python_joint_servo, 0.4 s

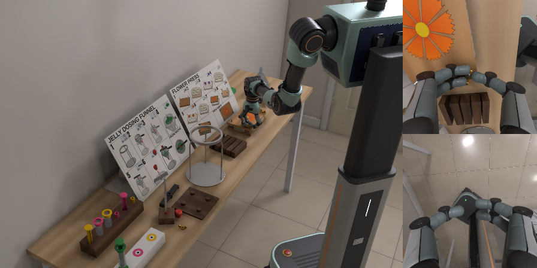R joints -31 42 111 37 -75 154, 272 -391 107, 1 2 -100, -76 -65 -2, 19, tips 0 -18 129, 12 17 130, -12 18 131. L joints 10 -1 72 -1 -83 29, 466 233 48, 0 0 -100, -88 -47 0, 4, tips 0 11 129, 12 -7 130, -12 -12 130. Torso joints 914. Base. Camera -1193 1030 1229, 79 -26 -56, -31 -95 1
right.servo_j([-0.542, 0.731, 1.943, 0.644, -1.301, 2.690])
right.gripper.move(0.019)
right.move_thumb(0.000, -0.018, 0.129)
right.move_index(0.012, 0.017, 0.130)
right.move_middle(-0.012, 0.018, 0.131)
left.servo_j([0.180, -0.010, 1.261, -0.011, -1.445, 0.498])
left.gripper.move(0.004)
left.move_thumb(0.000, 0.011, 0.129)
left.move_index(0.012, -0.007, 0.130)
left.move_middle(-0.012, -0.012, 0.130)
torso.move(0.914)
base.move(0.000, 0.000, 0.000)

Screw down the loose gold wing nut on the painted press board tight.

right.servo_j([-0.541, 0.729, 1.943, 0.643, -1.304, 2.690])
right.move_middle(-0.012, 0.018, 0.130)
left.servo_j([0.180, -0.008, 1.258, -0.013, -1.440, -0.370])
left.gripper.move(0.000)
left.move_thumb(0.000, 0.002, 0.124)
left.move_index(0.012, 0.001, 0.126)
left.move_middle(-0.012, -0.007, 0.128)
